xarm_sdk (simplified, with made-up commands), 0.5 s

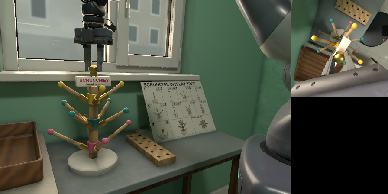R 632 24 334, 0 0 -100, -97 -24 0, 31. Camera 178 498 357, 47 -87 -17, -87 -48 5
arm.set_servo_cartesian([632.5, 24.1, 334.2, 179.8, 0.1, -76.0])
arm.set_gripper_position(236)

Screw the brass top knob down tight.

arm.set_servo_cartesian([632.6, 23.7, 334.3, 179.8, 0.1, -140.5])
arm.set_gripper_position(0)
